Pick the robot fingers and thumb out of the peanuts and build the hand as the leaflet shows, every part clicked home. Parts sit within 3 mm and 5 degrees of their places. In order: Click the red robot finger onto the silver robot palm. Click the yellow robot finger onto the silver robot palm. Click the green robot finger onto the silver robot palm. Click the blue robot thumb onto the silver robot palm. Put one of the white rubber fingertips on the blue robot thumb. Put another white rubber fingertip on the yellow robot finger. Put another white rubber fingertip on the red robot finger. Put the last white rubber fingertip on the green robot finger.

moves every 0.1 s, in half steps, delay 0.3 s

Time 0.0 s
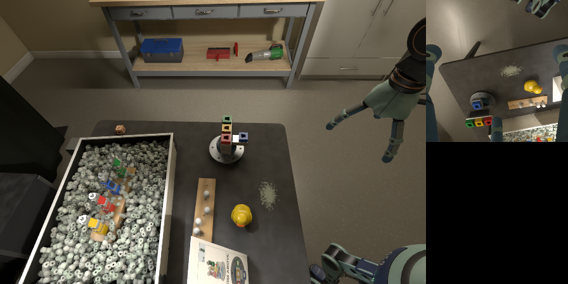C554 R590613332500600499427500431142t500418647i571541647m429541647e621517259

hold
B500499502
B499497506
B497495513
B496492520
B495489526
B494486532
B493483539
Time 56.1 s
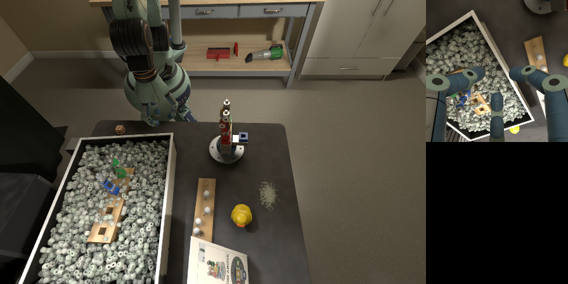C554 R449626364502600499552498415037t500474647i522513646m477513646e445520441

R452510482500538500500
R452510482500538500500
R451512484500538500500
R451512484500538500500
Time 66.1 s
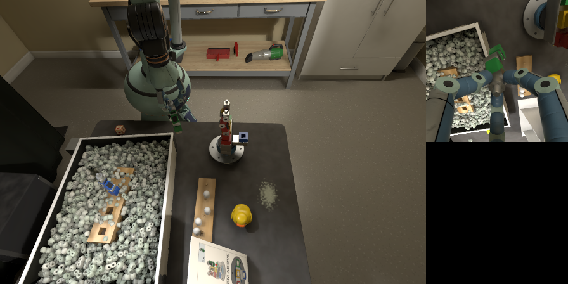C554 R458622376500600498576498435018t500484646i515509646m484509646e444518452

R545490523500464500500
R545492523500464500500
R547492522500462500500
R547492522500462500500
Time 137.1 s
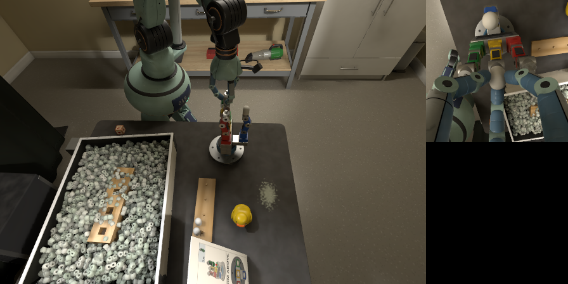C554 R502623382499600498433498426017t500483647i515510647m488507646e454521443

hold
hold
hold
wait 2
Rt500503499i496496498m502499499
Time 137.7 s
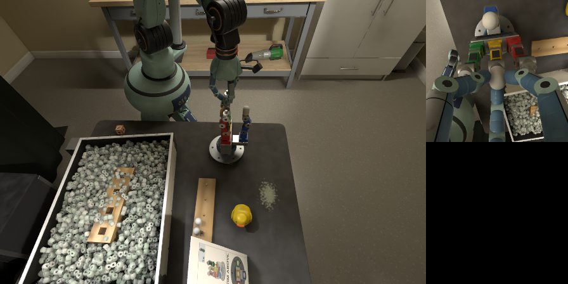C554 R502623382499600498433498426017t500483647i515510647m488507646e454521443

Rt500501500i499500500m501500500
Rt500498500i502501500m498501500
Rt500496500i504502500m496502500
Rt500492499i507503499m490505500
hold
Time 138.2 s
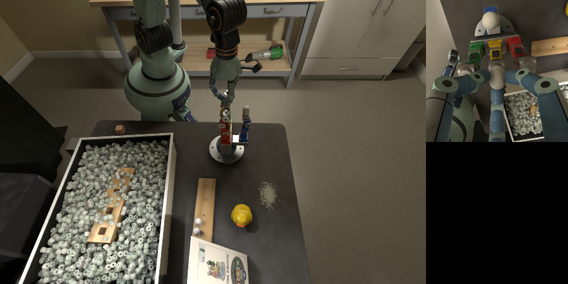C554 R502623382499600498433498426019t500482647i516511647m488508646e454521443

Rt500497500i503501500
hold
R498484499i500499500
R497456498
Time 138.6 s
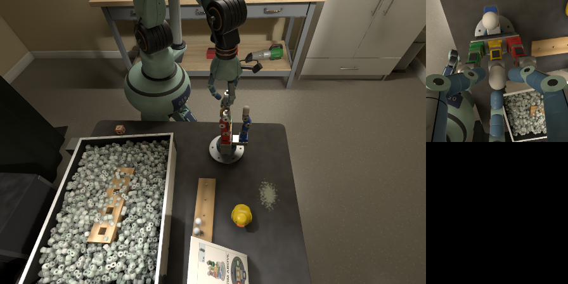C554 R502623382499600498433498426034t500474646i522514647m480512646e454521443

R484454476500496500500
R461480441502490501500
R450514418502486501500
R449538410500486500500
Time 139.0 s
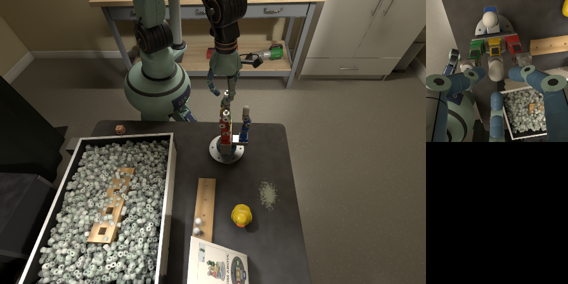C554 R502617381499600498434498425035t500475647i522513647m478513646e453520444

R455552413499486502500
R460560417499486502500
R465568415499486502500
R471572417499486502500
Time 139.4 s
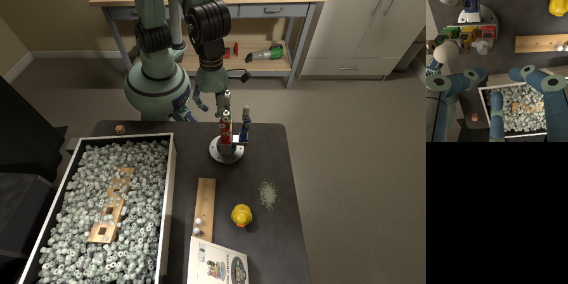C554 R490623362499600499442499418035t500475647i522513647m478513646e455524433

R476574420500484500500
R478576421498484499500
R481578420497486501500
R484578422497486501500
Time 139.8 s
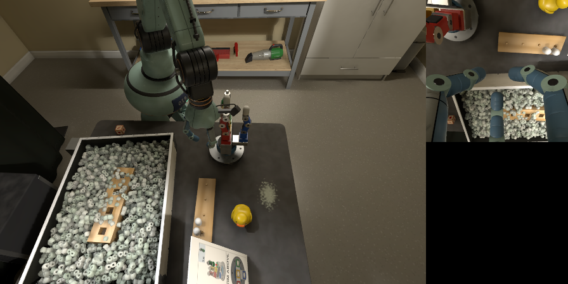C554 R484636346499600500450500413035t500475647i522513647m478513646e458530420

R485578421500486500500
R486578419500486500500
R486576419498486499500
R488576420498486499500
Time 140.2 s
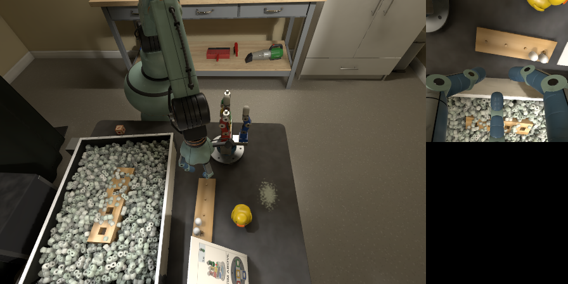C554 R480652329499600500460500408035t500475647i522513647m478513646e460543402

R488574424497488501500
R490570433497492501500
R491562450
R496552472
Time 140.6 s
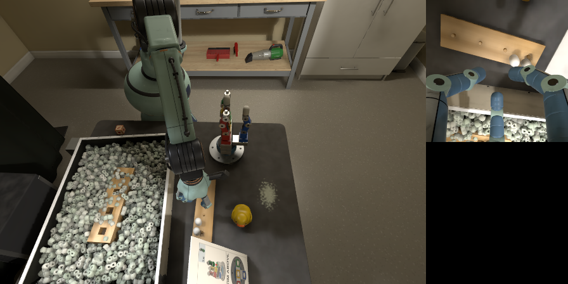C554 R477671309499600501471501404035t500475647i522513647m478513646e460567383

R500534488
hold
R502502501
hold
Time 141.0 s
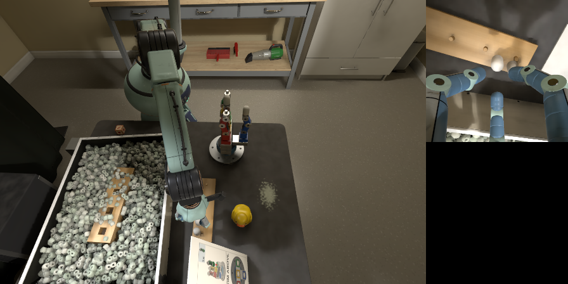C554 R475681302499600501472501404035t500475647i522513647m478513646e459578378

hold
hold
hold
hold
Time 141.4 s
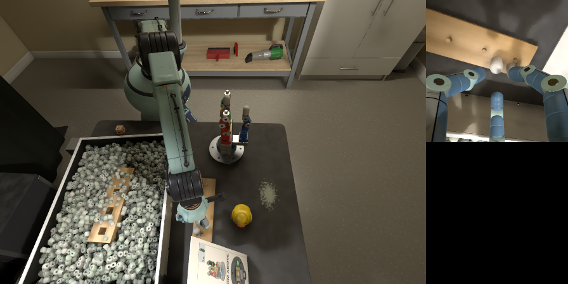C554 R475682302499600500472500404035t500475647i522513647m478513646e459579377

hold
hold
hold
hold
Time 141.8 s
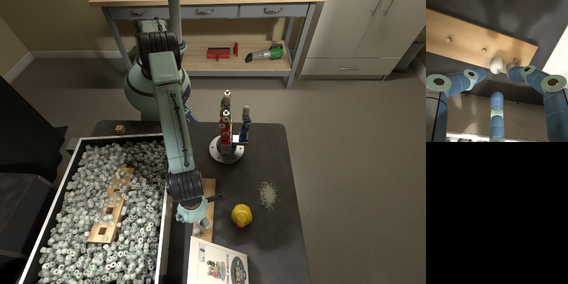C554 R475682302499600500472500404035t500475647i522513647m478513646e459579377

hold
hold
hold
hold
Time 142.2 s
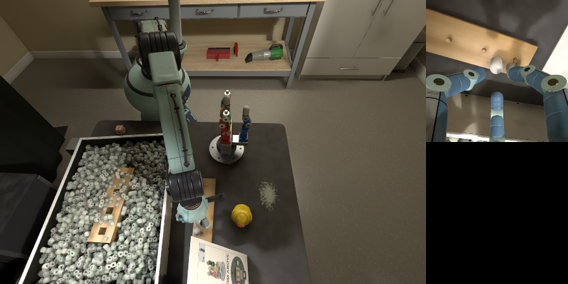C554 R475682302499600500472500404035t500475647i522513647m478513646e459579377

hold
hold
hold
hold
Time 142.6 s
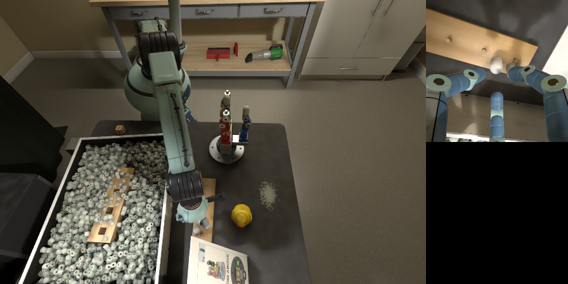C554 R475682302499600500472500404035t500475647i522513647m478513646e459579377

hold
hold
hold
hold
hold
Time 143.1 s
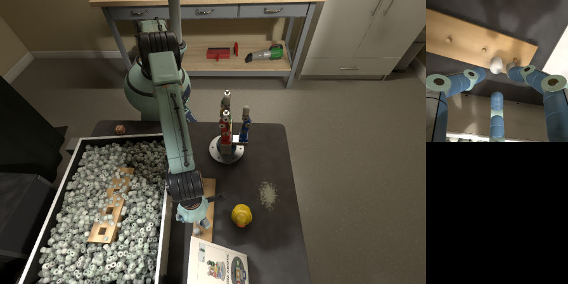C554 R475682302499600500472500404035t500475647i522513647m478513646e459579377

hold
hold
hold
hold
hold
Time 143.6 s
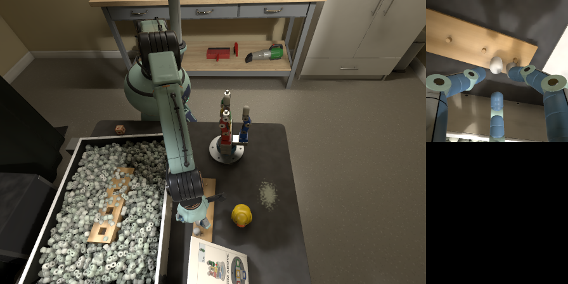C554 R475682302499600500472500404035t500475647i522513647m478513646e459579377

hold
hold
R499520502
R498540503499500497500
R498542503
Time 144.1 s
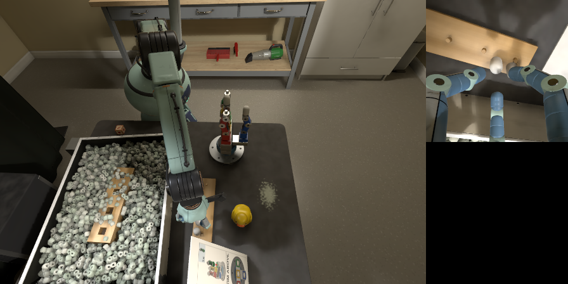C554 R475682302499600500472500404035t500475647i522513647m478513646e459579377

R497532501
R500528500
R500524500
R500516500
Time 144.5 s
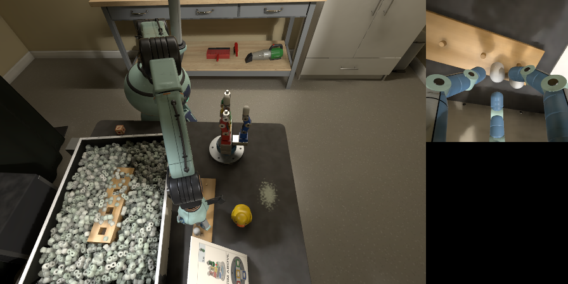C554 R475689303500600500472500404035t500475647i522513647m478513646e459582376

hold
hold
hold
Rt500510500i492495500m507496500
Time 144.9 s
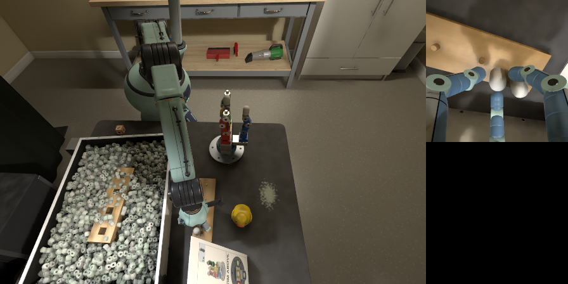C554 R475693302500600500472500404035t500475647i522513647m478513646e459585375

Rt500503499i497498499m502499499
Rt500503500i498499500m501499500
Rt500505500i496498500m503498500
Rt500504500i496498500m503498501
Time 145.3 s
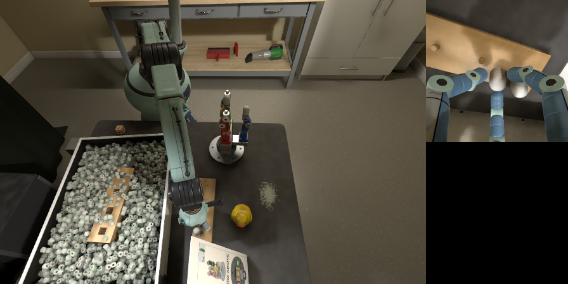C554 R475693302500600500472500404025t500481647i518510647m481511646e459585375

Rt500504500i496497500m503498501
Ri497498500m504498500
Rt500502499i497499499m503499499
Rt500505497i493496496m506497496
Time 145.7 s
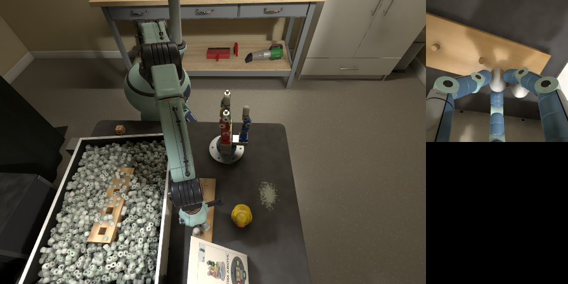C554 R475693303500600500472500404020t500483647i515509647m483510647e459585375

Rt500506497m506496496
R500496500t500505498
R500482500
R500466500
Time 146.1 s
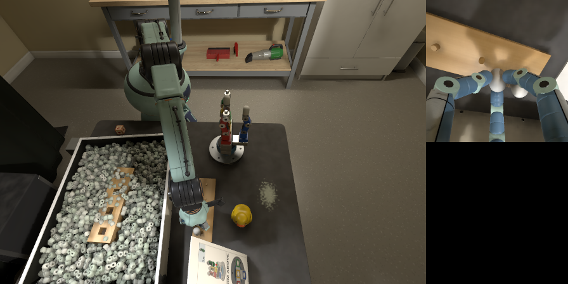C554 R475693302500600500472500404017t500485646i514508646m484509646e459585375

R500452500m506497498
R500454500
R499474502
hold
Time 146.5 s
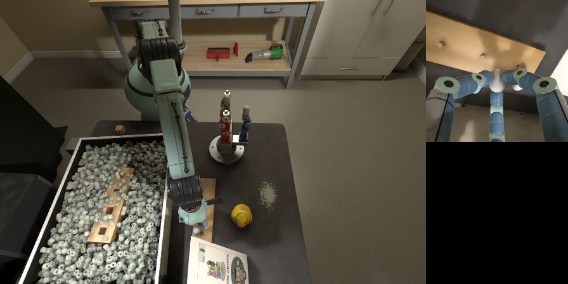C554 R475688302500600500472500404017t500485646i514508646m484509646e459583376

hold
hold
hold
hold
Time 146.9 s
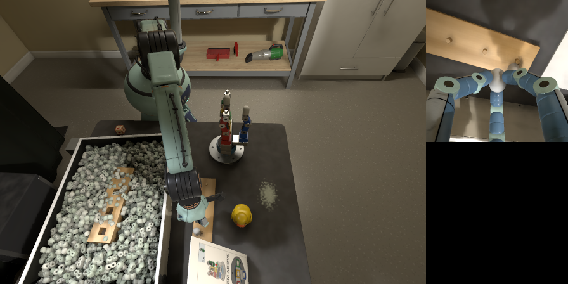C554 R475683303500600500472500404017t500485646i514508646m484509646e459579377

hold
hold
R505472510500504500500
R512442522500510500500
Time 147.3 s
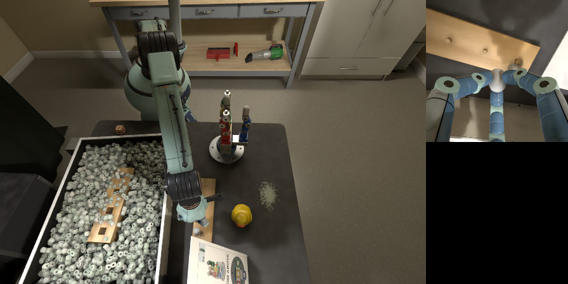C554 R475683303500600500472500404017t500485646i514508646m484509646e459579377

R523424540501514503500
R529420556501514503500
R536416564502516501500
R536418567502516501500t500506497i493496496m508496496
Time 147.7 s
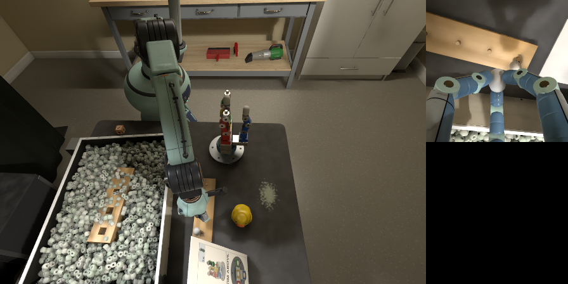C554 R477675306500600499467500405017t500485646i514508646m484509646e459573380

R540422569502516501500t500507497i492495496m509496496
R540424569502518501500
R542424570502518501500m509495496
R542424570502516501500
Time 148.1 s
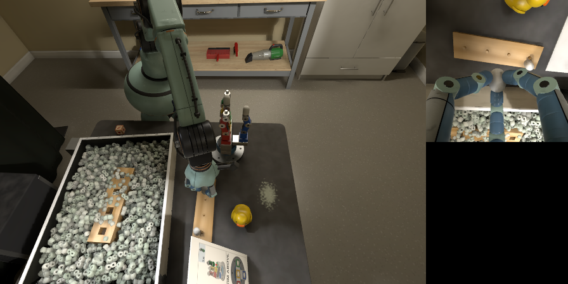C554 R484657320499600499457499410017t500485646i514508646m485509646e462555392

R540424572503516502500i491495496
R539426573503516502500
R540426572501516503500
R541426574501516503500
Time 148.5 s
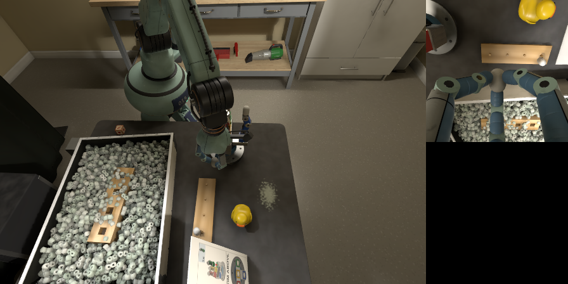C554 R493641335498600499445499416017t500485646i514508646m485509646e464542406

R538430575502516501500
R536432576502516501500
R527444578502516501500
R517462572502512501500
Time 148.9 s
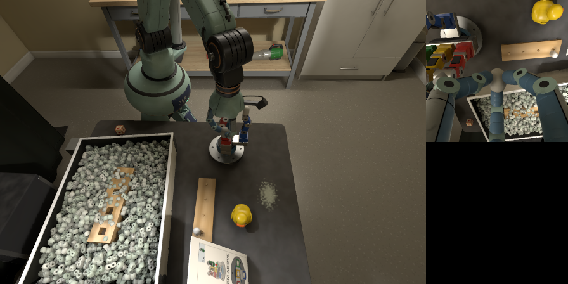C554 R502624352496600500436497423017t500485646i514508646m485509646e464532420

R500494547502506501500
R486518519
R488518504t500505497i493496496m507496496
Rt500504498i494497497m506497497
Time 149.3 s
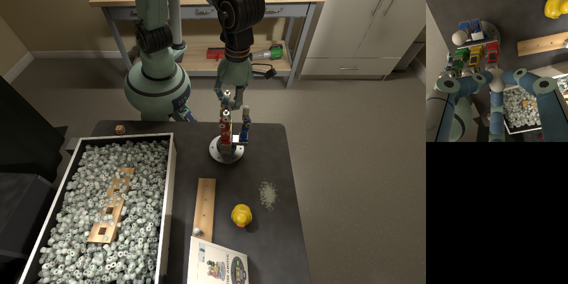C554 R506615368495600500428497431017t500485646i514508646m485509646e460525434

hold
R500500500
hold
hold
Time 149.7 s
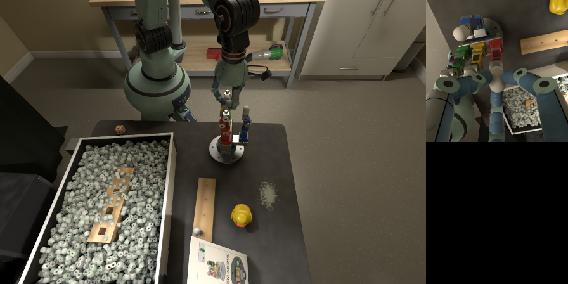C554 R505617369495600501428497431017t500485646i514508646m485509646e459525434

hold
hold
hold
R496506502
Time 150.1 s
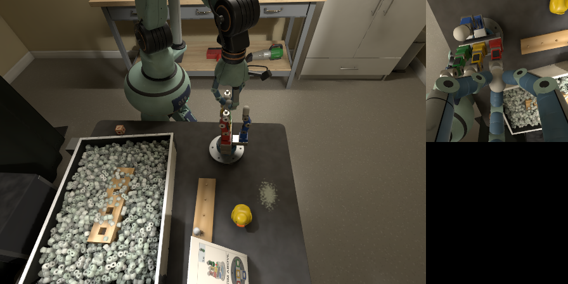C554 R505617369495600501428497431017t500485646i514508646m485509646e459525434

R493510503
R493512503
R493510503
R493510503
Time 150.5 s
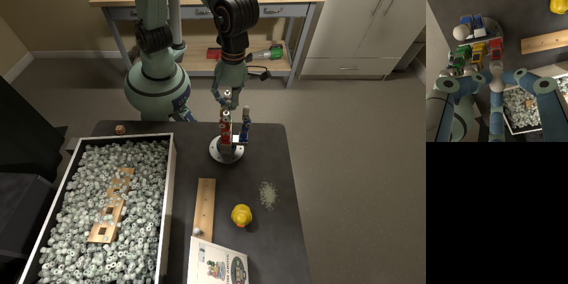C554 R504618369495600501428497431017t500485646i514508646m485509646e459525434

R494510501
R498508499
R500508500
hold
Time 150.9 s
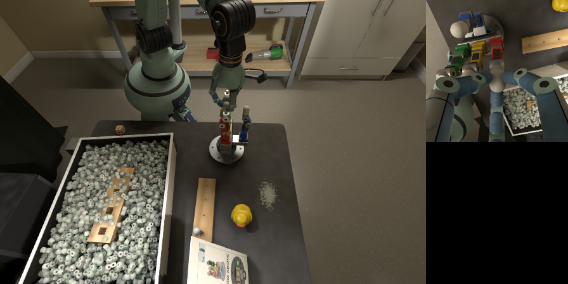C554 R503620370495600501428497431017t500485646i514508646m485509646e459524434

hold
Rt500505498i493495496m507496497
Rt500506497i492495495m508495496
hold
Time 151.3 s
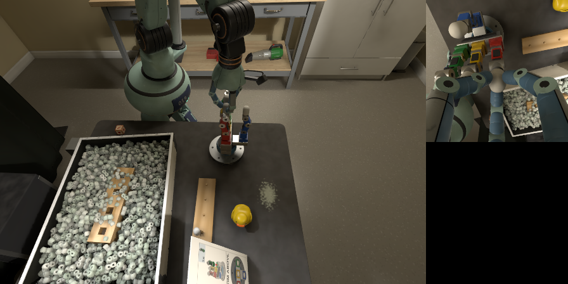C554 R503621370495600501428497431017t500485646i514508646m485509646e459524434

R500506500t500507497i492495496m509495496
R500514500
R500522500
R500526500
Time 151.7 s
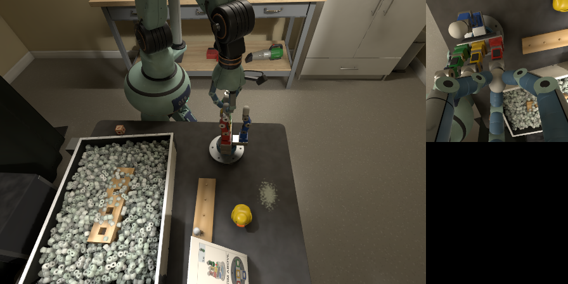C554 R503621370495600501428497431017t500485646i514508645m485508646e459524434

R500526500
hold
R500516500
hold
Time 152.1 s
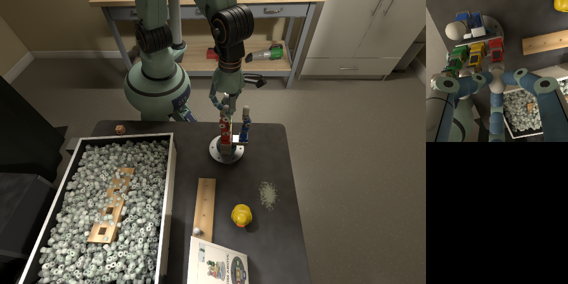C554 R502624370495600500428497431016t500486645i514508645m485509646e460525433

hold
hold
R501510498
R501504498
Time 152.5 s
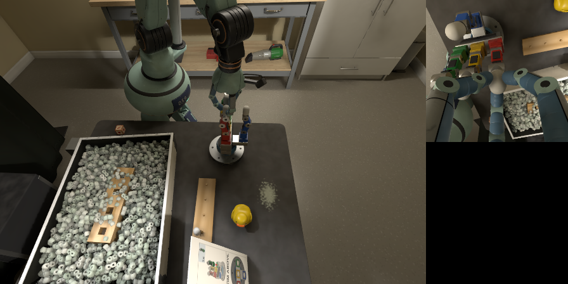C554 R502624370496600500428497431016t500486645i514508645m485509646e460525433

R500500500
R500500500
R500500500
Rt500506498i492496497m508496496
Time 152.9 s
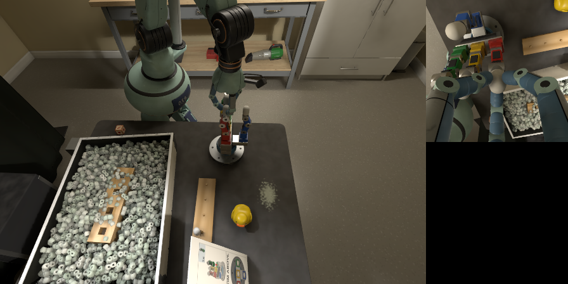C554 R503624370495600501428497431017t500485646i514508645m484509646e460525433

Rt500504498i494497497m506497497
hold
hold
hold
hold
